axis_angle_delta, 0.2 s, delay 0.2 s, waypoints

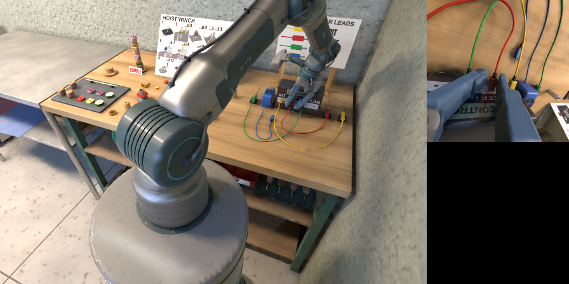R 642 -266 57, 5 29 -96, 16 94 30, 21. Base. Camera -261 -171 643, 71 18 -68, 23 -97 -2

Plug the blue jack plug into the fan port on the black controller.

position: -0.1 0.2 0.7; rotation: -0.34 0.20 -0.92 0.5; gripper: 2.2
base: 0.0 0.0 0.0
